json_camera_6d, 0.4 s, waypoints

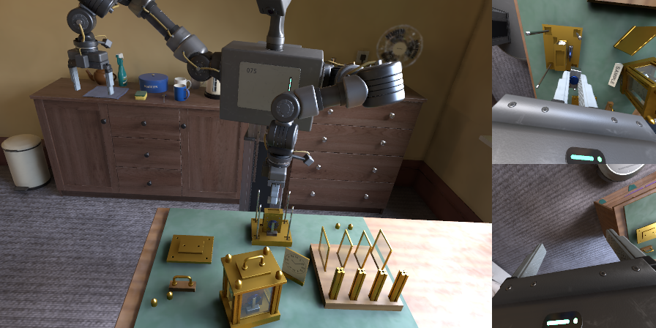R -504 -250 1080, -7 86 50, 98 16 -13, 110. L 84 101 987, -7 87 49, -14 48 -87, 17. Base. Camera 765, 7 -86 -50
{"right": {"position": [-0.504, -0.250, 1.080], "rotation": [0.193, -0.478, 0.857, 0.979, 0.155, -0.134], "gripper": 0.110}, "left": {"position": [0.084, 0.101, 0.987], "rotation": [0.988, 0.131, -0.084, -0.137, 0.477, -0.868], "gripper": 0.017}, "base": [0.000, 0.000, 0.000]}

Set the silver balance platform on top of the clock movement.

{"right": {"position": [-0.504, -0.249, 1.080], "rotation": [0.193, -0.478, 0.857, 0.979, 0.156, -0.134], "gripper": 0.110}, "left": {"position": [0.091, 0.126, 1.040], "rotation": [0.998, 0.056, 0.037, 0.004, 0.502, -0.865], "gripper": 0.000}, "base": [0.000, 0.000, 0.000]}
